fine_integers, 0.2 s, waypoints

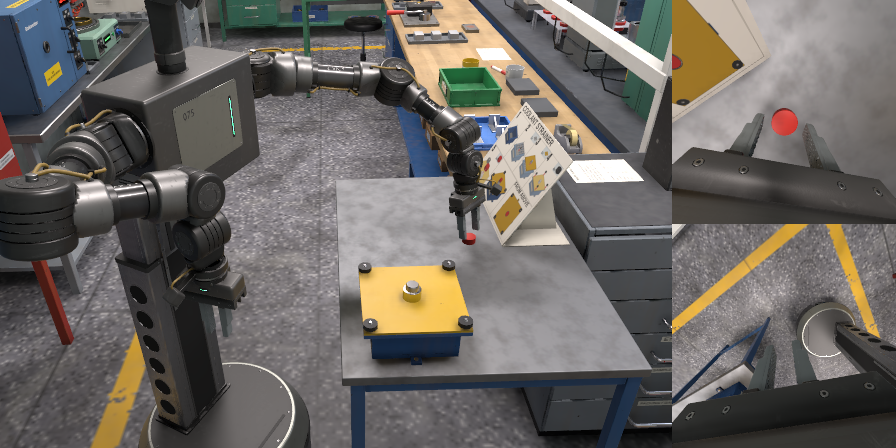R 378 -336 1072, 0 0 -100, -99 -16 0, 23. L 624 460 886, 18 -6 -98, -28 -96 1, 55. Base. Camera 969 -945 1814, -41 74 -54, 88 47 -3
37848,-33602,107224,-23865,20383,9,2319,62412,45964,88624,30647,-4354,2860,5490,0,0,0

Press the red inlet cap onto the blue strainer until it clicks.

37892,-33623,107198,-23864,20382,29,2319,62584,45807,87597,30674,-4280,2891,5490,0,2,2
